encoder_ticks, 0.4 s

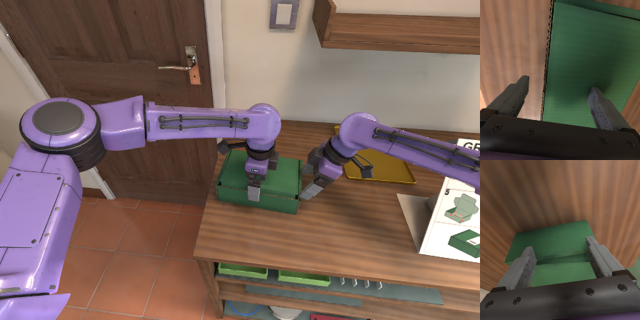R joints 106 30 64 82 -38 -71 -29, 571 -81 86, 1 35 -94, -100 2 0, 80. L joints 108 21 68 87 -49 -89 -5, 537 53 97, 6 -1 -100, 100 -5 6, 94. Torso joints 685. Base. Head 12 46. Camera 127 17 602, 68 14 -72, 21 -98 0
3253,2392,2775,2983,1614,1240,1723,80,3271,2289,2826,3037,1487,1039,1988,94,685,0,0,2048,2184,2571

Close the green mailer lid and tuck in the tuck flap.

3250,2389,2771,2983,1606,1246,1723,80,3250,2271,2821,2995,1522,1022,1962,94,685,0,0,2048,2182,2571
